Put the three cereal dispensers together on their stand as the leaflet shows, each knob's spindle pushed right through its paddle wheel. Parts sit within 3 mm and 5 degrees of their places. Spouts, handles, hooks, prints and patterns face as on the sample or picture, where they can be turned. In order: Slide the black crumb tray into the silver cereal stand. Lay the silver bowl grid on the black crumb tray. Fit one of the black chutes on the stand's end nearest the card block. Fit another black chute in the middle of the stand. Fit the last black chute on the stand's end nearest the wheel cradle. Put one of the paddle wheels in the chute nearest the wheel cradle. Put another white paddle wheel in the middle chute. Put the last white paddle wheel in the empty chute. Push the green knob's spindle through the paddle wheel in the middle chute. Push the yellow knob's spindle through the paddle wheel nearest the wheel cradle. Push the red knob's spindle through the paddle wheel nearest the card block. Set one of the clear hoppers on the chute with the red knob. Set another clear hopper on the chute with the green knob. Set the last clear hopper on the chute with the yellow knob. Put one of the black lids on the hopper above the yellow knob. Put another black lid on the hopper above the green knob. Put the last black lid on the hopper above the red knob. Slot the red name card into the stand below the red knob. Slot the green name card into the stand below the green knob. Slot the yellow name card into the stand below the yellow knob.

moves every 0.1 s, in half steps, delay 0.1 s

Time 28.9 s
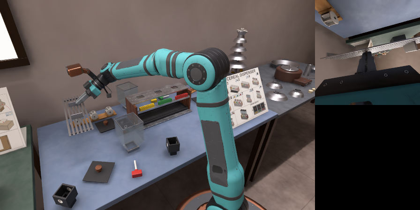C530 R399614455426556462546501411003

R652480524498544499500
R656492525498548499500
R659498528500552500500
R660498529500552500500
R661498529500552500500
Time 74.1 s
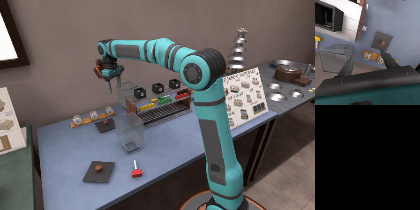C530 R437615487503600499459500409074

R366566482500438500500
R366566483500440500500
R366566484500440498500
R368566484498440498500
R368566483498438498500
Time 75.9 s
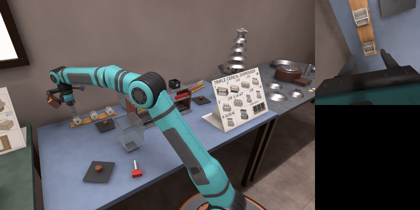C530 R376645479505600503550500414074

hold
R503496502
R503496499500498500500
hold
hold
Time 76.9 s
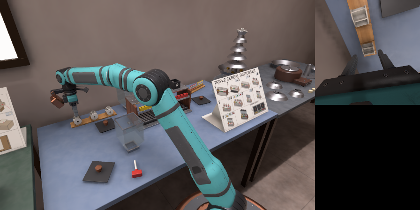C530 R378648480496600498551500414060

R504532498
hold
R501510498
hold
hold
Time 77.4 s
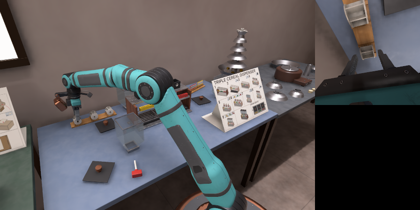C530 R379654479490599494552500414060

hold
R502496501500500500460
R502496501500500500460
R502496501500500500460
R503498499500500500461
hold
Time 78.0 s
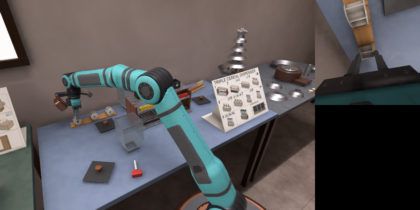C530 R379654479490599494552500414039

hold
R503496499
R503488499
R504478500
R515458502
R533438504
R559418507
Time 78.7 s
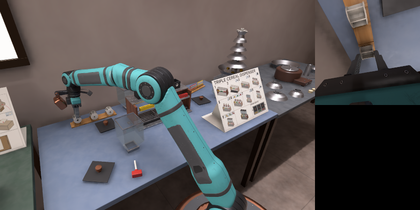C530 R380650479490599494552500414039

R583402510501500498500
R602394513
R615390515502500497500
R619390516502500497500
R620390514502500497500
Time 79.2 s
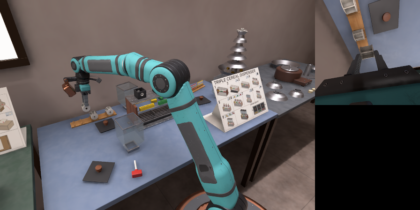C530 R398630481491599495552501414039

R620392514502500497500
R620394514502500497500
R626404516
R632416517502500497500
R641434518503500495500
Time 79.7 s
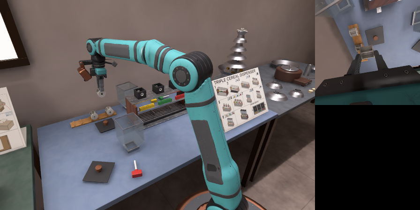C530 R423609485492600496552501414039

R647450519
R653462518501500494500
R656470520
R653476518501500494500
R642484516
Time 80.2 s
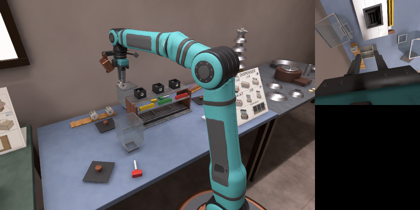C530 R454600489495600497552500415039

R617498512503500495500
R590510510
R552518506
R527520502
R509514501
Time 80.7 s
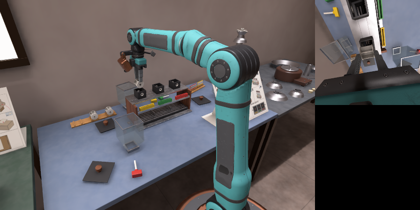C530 R474601492497600499552500415039

R504506498
hold
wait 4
R499498497
R498498496
hold
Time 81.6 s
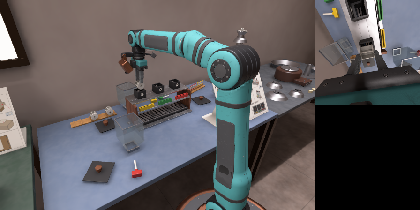C530 R475602492498600499552500415039

hold
hold
R501502498500498500500
R501506498
R503518499502498501500
R503528499
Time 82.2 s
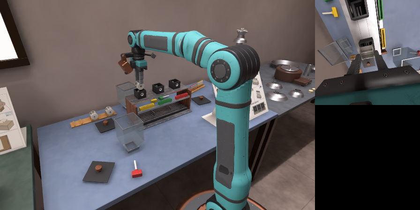C530 R474603491498600499553500415039

R504538498501498503500
R504542498
R501542498
R501536498499500502500
R501526498
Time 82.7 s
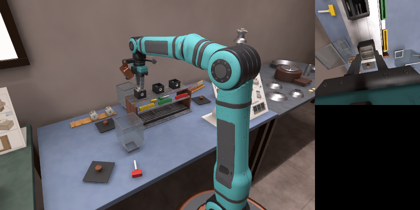C530 R475611492497600499553501415039

R501516498
hold
R501502498
hold
hold
R501498498500500500510
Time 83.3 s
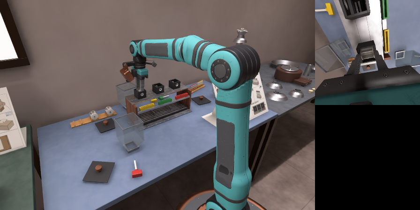C530 R475615492496600498553501415039

R501498498500500500504
R501496498
R501492498
R501490498
hold
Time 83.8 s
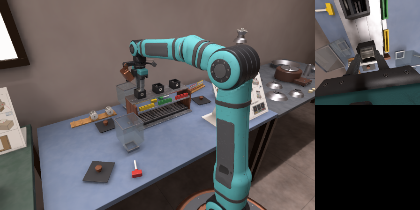C530 R475614492496600498553500415043

hold
hold
R501486498500500500517
R501470498
R501438498
R499410497
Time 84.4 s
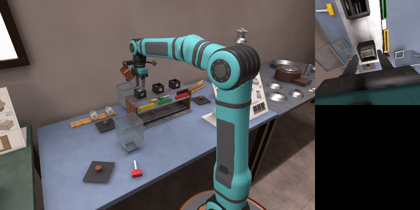C530 R475612492496600498553500415060

R497382493
R489370488
R471380475
R448404455
R419440433501500498500
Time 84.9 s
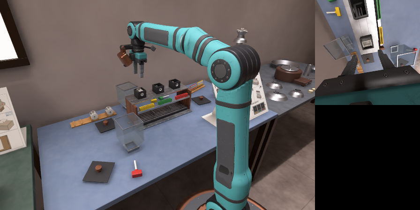C530 R473590490496600498553501415060

R396468413
R380488401501502498500
R373496397
R372498396
R374500396500502500500
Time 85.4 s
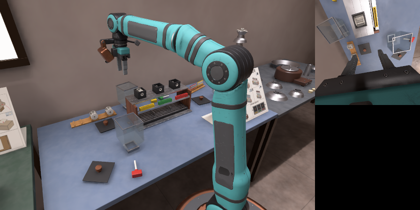C530 R453582474497600499553501415060

R374498396
R375498398501502498500
R378506407
R387518424
R404540461
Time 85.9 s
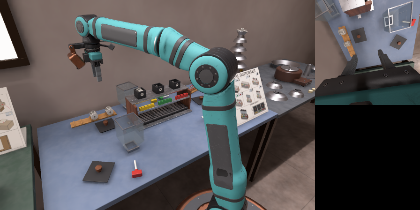C530 R426583453499600500552501414060

R425564501
R445590544
R461608577500500500500
R469618594
R472622600500500500500
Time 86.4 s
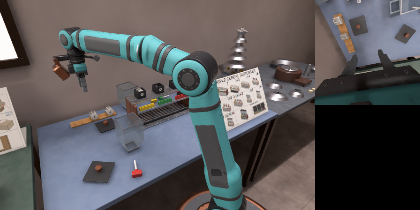C530 R410597454499600500551500414060

R474622601
R474622601
R474622601
R474622598
R477614593
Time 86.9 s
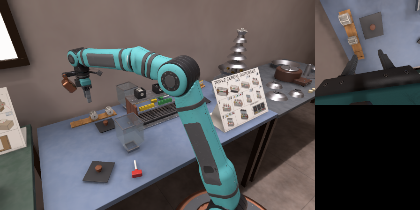C530 R404623475499600499552500414060

R479604585
R483580567503502499500
R488556547
R495528525
R499510509500500500500
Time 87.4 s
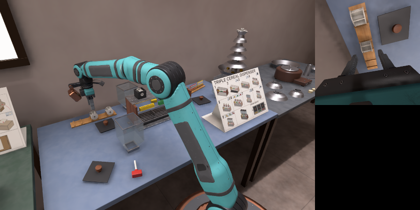C530 R399644491500600500551500414060

hold
hold
R504506498497500505500
R508514498494500510500
R509530496492498514500
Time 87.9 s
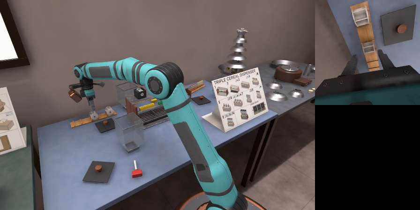C530 R399645492500600500551500414060

R509538496492498514500
R507538497494498510500
R502530497
R501516498
hold
